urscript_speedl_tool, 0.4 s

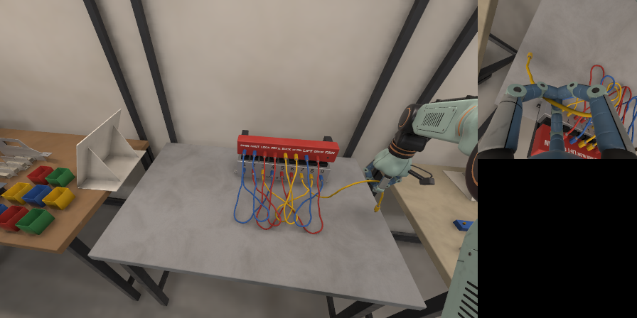R 453 495 424, 1 100 1, -100 1 3, 0, tips 0 -6 132, 4 3 132, -6 2 132. Base. Camera 1565, 0 66 75, 100 0 0

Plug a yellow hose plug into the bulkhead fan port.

speedl(in_tool([0.010, 0.114, 0.032, -0.01, 0.00, -0.47]), a=5)
rq_move(219)
set_thumb([0.000, 0.000, 0.000])
set_index([0.000, 0.000, 0.000])
set_middle([0.000, 0.000, 0.000])
set_base([0.000, 0.000, 0.000])
